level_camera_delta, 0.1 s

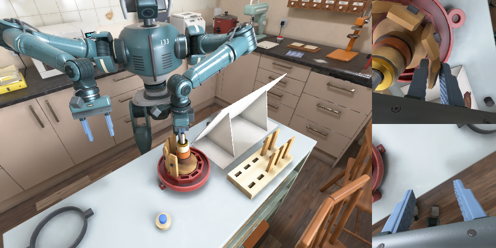R -289 414 468, 11 95 -29, -94 0 -35, 55. L -26 481 527, 0 100 1, -7 -1 100, 18. Base. Camera 617, -1 63 78, 100 2 0

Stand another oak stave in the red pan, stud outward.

R500500500 L500500500500500500503 B500500500
